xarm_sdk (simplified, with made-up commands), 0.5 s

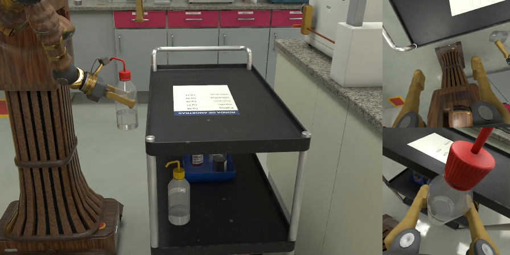R 390 -312 886, 84 24 -49, 28 -96 0, 71. L 429 -24 1104, 0 0 -100, 0 -100 0, 100. Camera 508 -1514 1324, 7 91 -41, 100 -7 0
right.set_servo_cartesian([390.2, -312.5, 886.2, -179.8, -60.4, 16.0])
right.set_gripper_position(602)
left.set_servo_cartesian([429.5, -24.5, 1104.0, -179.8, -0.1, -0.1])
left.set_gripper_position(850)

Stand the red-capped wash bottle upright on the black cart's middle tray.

right.set_servo_cartesian([385.5, -305.9, 744.9, -180.3, -60.1, 3.1])
right.set_gripper_position(574)
left.set_servo_cartesian([429.6, -24.2, 1104.1, -179.8, 0.0, 0.0])
